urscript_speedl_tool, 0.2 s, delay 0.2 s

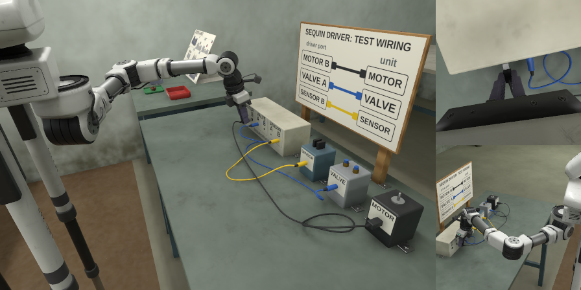R 75 426 980, 25 96 10, 35 1 -94, 15. Base. Camera 484, -3 48 88, 100 6 0

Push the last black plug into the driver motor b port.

speedl(in_tool([0.025, 0.001, 0.007, 0.00, 0.00, 0.00]), a=5)
rq_move(241)
set_base([0.000, 0.000, 0.00])
